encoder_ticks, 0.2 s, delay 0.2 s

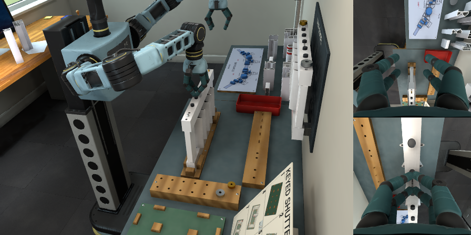R joints 112 28 -97 99 -71 91 69, 441 -66 256, 0 -1 -100, -100 -1 0, 0, tips 18 -4 130, 19 7 131, -19 7 130, -19 -5 131. L joints 132 68 -107 93 -73 111 26, 438 385 349, 1 0 -100, 100 1 1, 50, tips 18 33 131, 19 -33 131, -19 -33 131, -19 33 131. Torso joints 656. Base. Camera 733 -1052 834, -30 77 -56, 95 30 -10
3317,2370,949,3173,1237,3088,2836,0,18,-4,130,19,7,131,-19,7,130,-19,-5,131,3553,2820,829,3102,1216,3311,2344,50,18,33,131,19,-33,131,-19,-33,131,-19,33,131,656,0,0,2048

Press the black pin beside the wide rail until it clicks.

3340,2478,935,3225,1243,3098,2783,0,18,4,126,19,-9,124,-19,-5,124,-19,7,125,3554,2823,830,3104,1215,3313,2343,49,18,33,130,19,-33,131,-19,-33,131,-19,33,131,656,0,0,2048
